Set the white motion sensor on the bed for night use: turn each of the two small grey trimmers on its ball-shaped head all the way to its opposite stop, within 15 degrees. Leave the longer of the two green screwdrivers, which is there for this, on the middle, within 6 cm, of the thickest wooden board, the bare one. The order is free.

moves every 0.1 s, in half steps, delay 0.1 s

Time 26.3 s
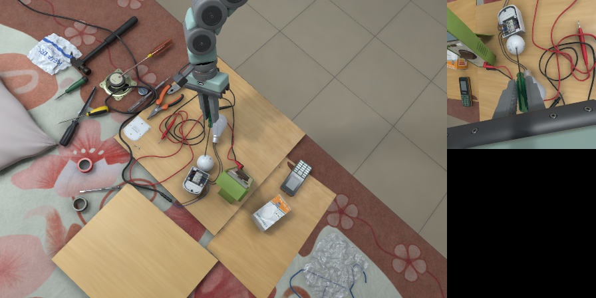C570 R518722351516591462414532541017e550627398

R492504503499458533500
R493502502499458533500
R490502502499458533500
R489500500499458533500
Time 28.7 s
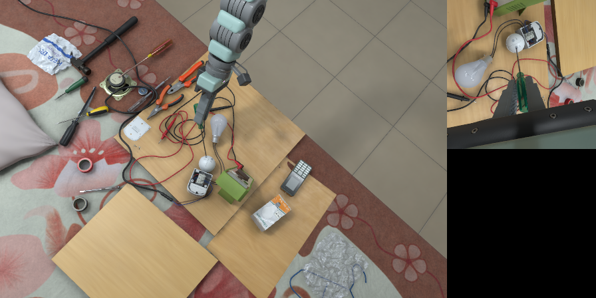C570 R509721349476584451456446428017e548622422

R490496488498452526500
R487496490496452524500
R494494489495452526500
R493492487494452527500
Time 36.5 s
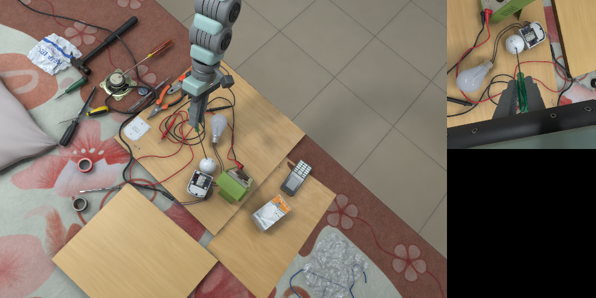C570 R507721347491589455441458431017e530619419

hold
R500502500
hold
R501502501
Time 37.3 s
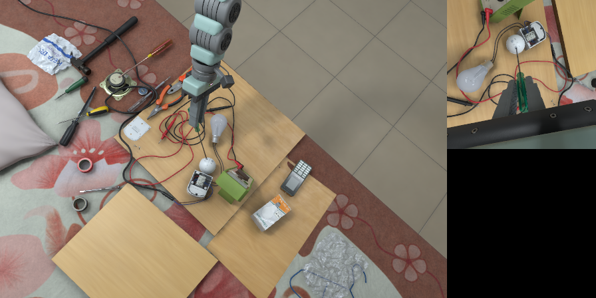C570 R507722347491589454440458431017e530620419

R496498493494466527500
R496496490494458533500
R497494489494456533500
R498494487494456533500
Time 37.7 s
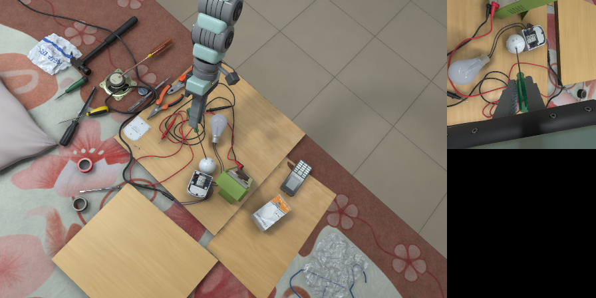C570 R506721347487585449461448424017e529620421

R498494487494456533500
R500494489494456533500
R501494490494456533500
R503494491494456533500
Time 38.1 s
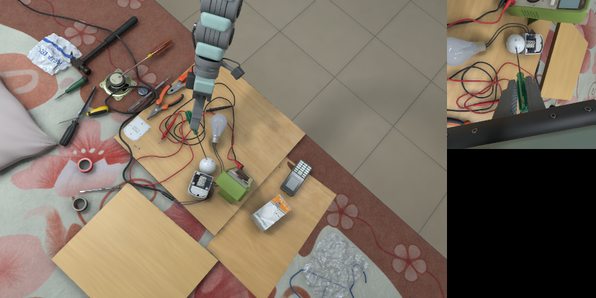C570 R506720344485579440500439421017e526620423

R504494493494456533500
R505494491494458533500
R504496493494460530500
R504498496496474518500
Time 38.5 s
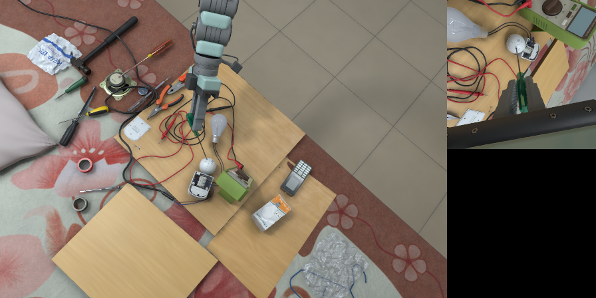C570 R506718342487571431539440430017e523620425

hold
hold
hold
hold
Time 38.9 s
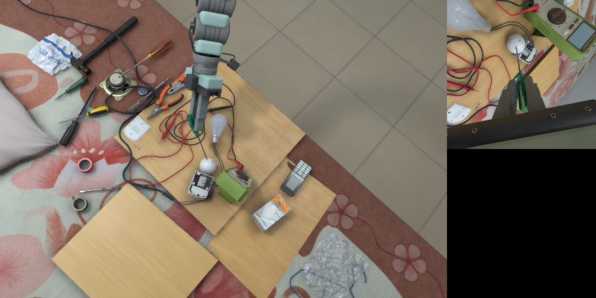C570 R507718342489569428551442437017e521621425

R501498496500484511500
R503496494496470524500
R506496494494462527500
R507498496494462527500
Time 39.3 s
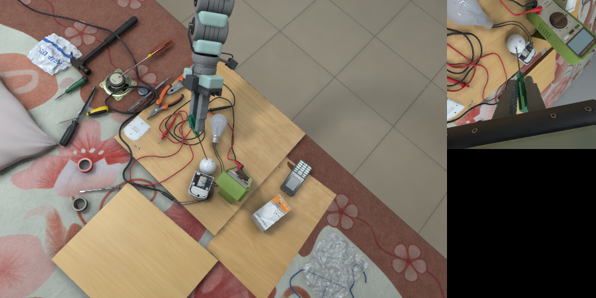C570 R507717341491568427559444441017e520621424

R506498494494462527500
R506498494495462528500
R507498496495462528500
R507498496494462530500
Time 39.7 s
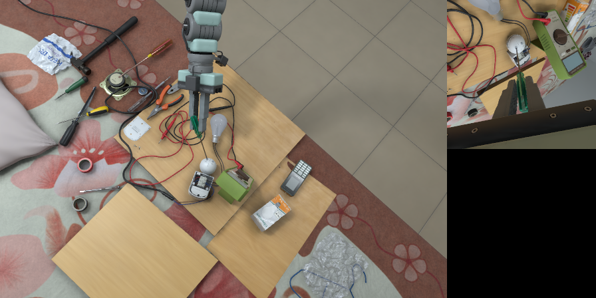C570 R509716340501562421584457467017e516622423

R510500496494462530500
R508500497494464530500
R508502497494464530500
R508502497495466528500
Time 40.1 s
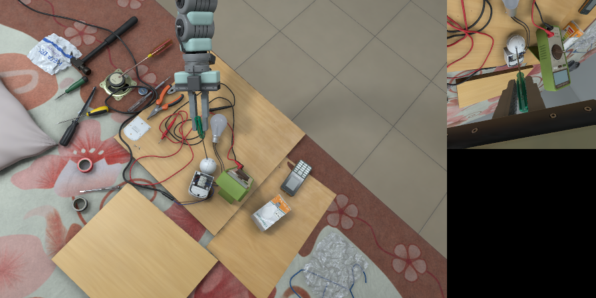C570 R510716340511558419597475495017e513622421

R504502498498478520500
hold
hold
hold
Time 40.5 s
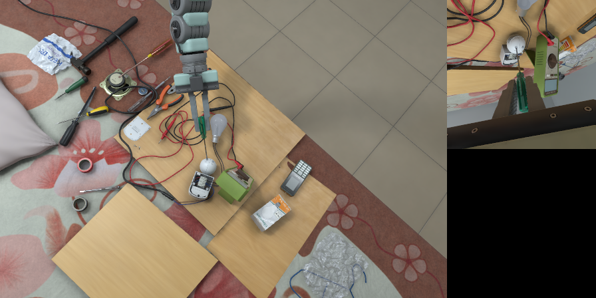C570 R512716340517557420599488512017e512623419

R493498502504514490500
R492492506507526481500
R497484509505520491500
R512478508504502510500
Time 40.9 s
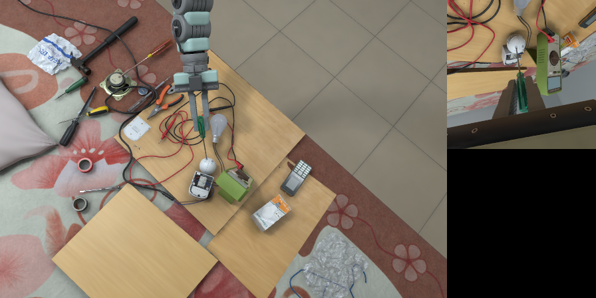C570 R511715340513558420598482503017e512622421

R533478501505488532500
R551478496507480551500
R562484493510476559500
R561490486513474562500
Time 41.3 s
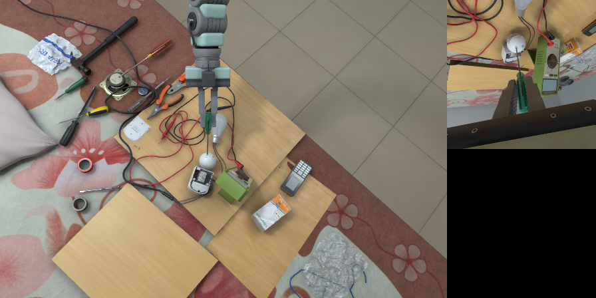C570 R517711341504564423600502507017e520618428

R558496486515470559500
R555502489520470558500
R549510492521470556500
R551512490524468556500
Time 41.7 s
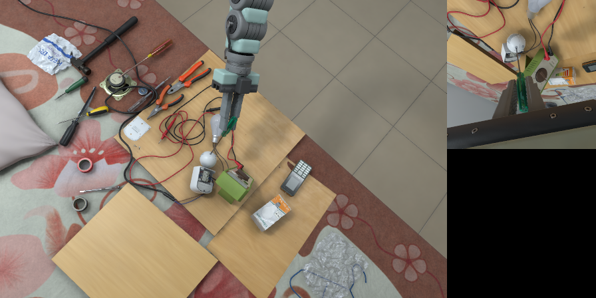C570 R529710339489571431586542529017e543619430

R547516495527466553500
R540518496529466550500
R537518496531464549500
R532518498535462547500e568502455
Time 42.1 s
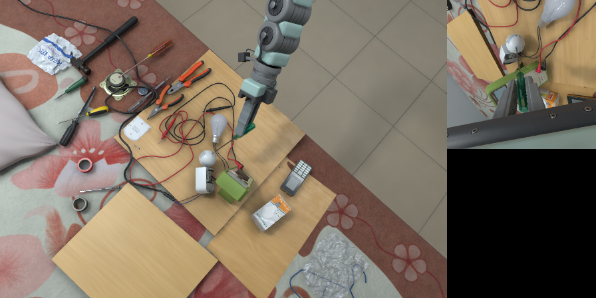C570 R538713337475576440555562556017e564621423

R527518501536460543500e542502459
R520518505538460542500e519504466
R519518509539460537500e505506469
R514514508542458534500e492508468
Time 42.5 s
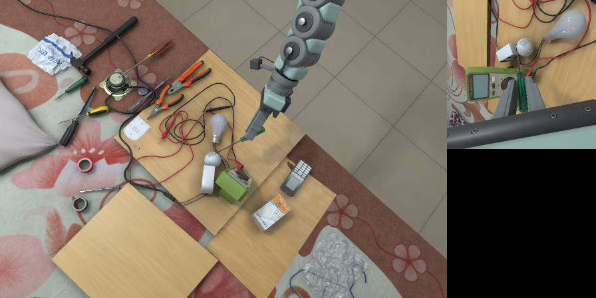C570 R544717338465580451515556581017e575622415

R507510507543456530500
R502506510545456529500
R497504514546454524500
R495500511544454520500
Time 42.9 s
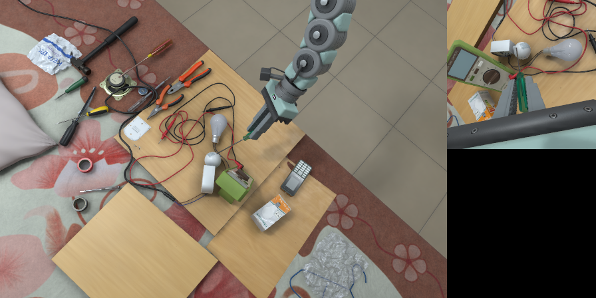C570 R546719340459584464476528593017e572623410

R490496510546452516500
R489494509546450513500
R485494510546450510500
R479492508544450509500
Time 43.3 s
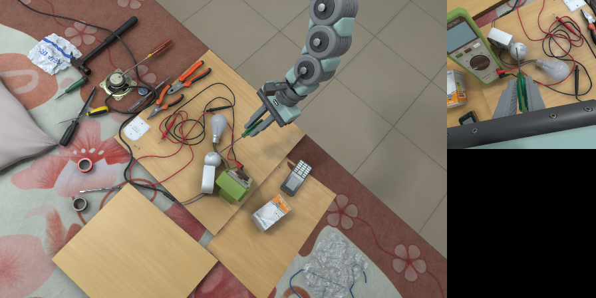C570 R544719342459588478443494582017e566624404

R482492502538456506500
R484498496531464505500
R487506493518478501500
R490510493
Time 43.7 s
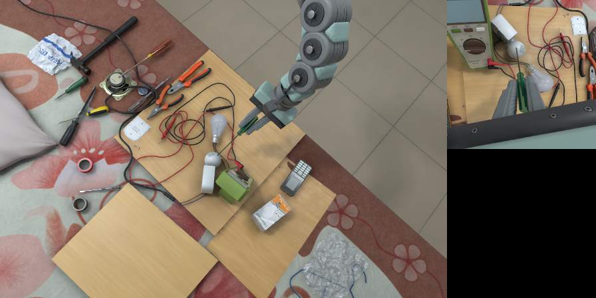C570 R541717343459591488423473558017e557625398

R494508497501500501500
hold
R501500499
hold
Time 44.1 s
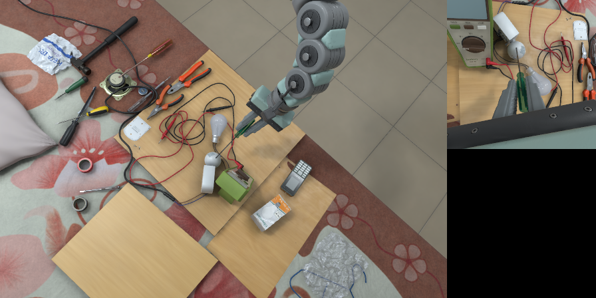C570 R539719342459591491420469551017e556626395

hold
hold
hold
R501500499
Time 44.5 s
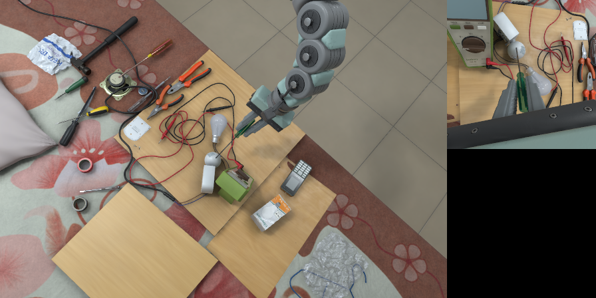C570 R539719342459591491420469551017e556626395

hold
hold
R501500501
hold
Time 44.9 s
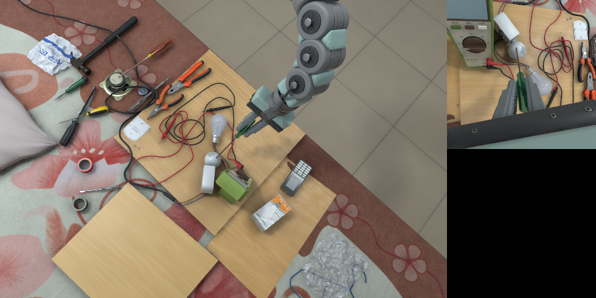C570 R539719342459591491420469551017e556626395

hold
hold
hold
hold
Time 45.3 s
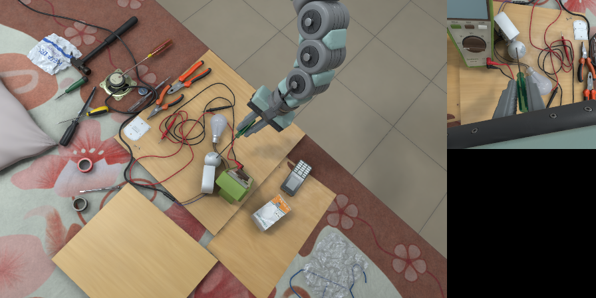C570 R540719342459591491420469551017e556626395

hold
hold
hold
hold
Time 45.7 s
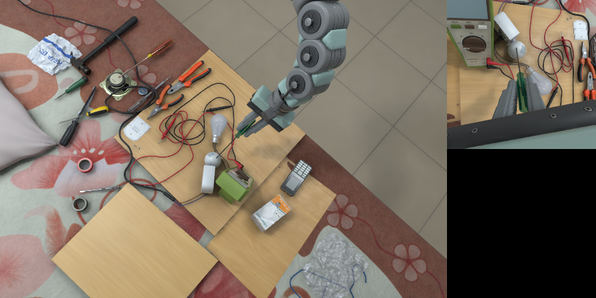C570 R540719342459591491420469551017e556626395

hold
hold
hold
hold
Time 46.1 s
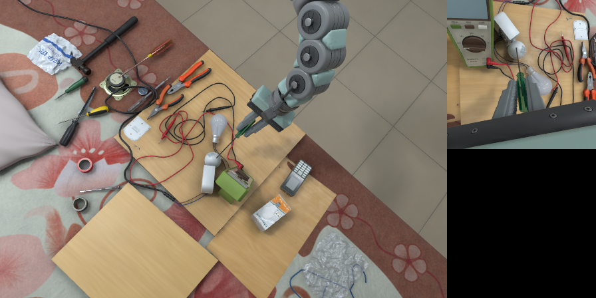C570 R540719342459591491420469551017e556626395

hold
hold
hold
hold
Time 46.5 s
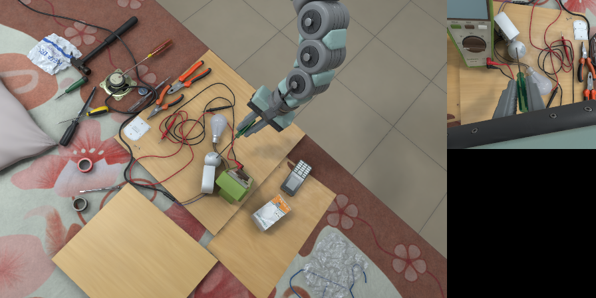C570 R540719342459591491420469551017e556626395

hold
hold
hold
hold
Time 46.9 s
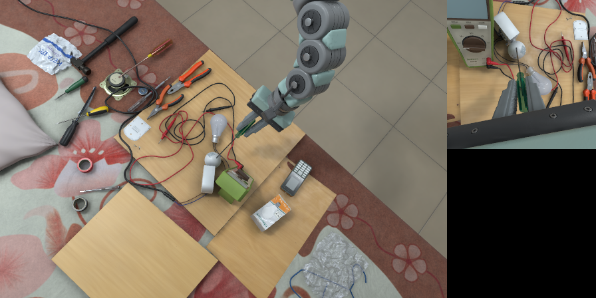C570 R540719342459591491420469551017e556626395

hold
hold
hold
hold
